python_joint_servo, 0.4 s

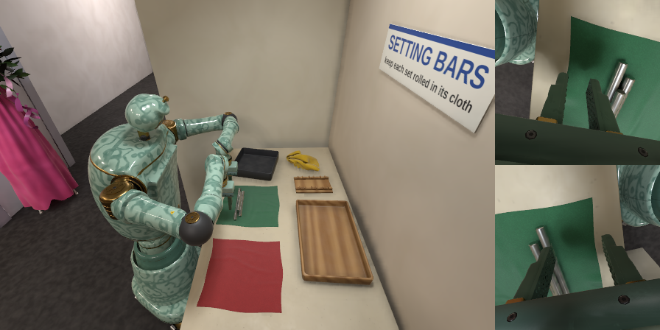R joints 106 30 -88 123 130 -111 42, 398 -83 68, -1 0 -100, -100 4 1, 55. L joints 102 27 -86 122 -126 114 145, 397 70 56, -2 0 -100, 100 -2 -2, 23. Torso joints 226. Base. Camera 577 -815 786, -7 82 -57, 100 5 -5
right.servo_j([1.852, 0.525, -1.542, 2.151, 2.272, -1.935, 0.726])
right.gripper.move(0.055)
left.servo_j([1.776, 0.476, -1.506, 2.122, -2.202, 1.995, 2.539])
left.gripper.move(0.023)
torso.move(0.226)
base.move(0.000, 0.000, 0.000)

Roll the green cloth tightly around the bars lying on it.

right.servo_j([1.778, 0.499, -1.573, 2.146, 2.169, -1.905, 0.731])
right.gripper.move(0.024)
left.servo_j([1.723, 0.471, -1.544, 2.106, -2.257, 1.942, 2.544])
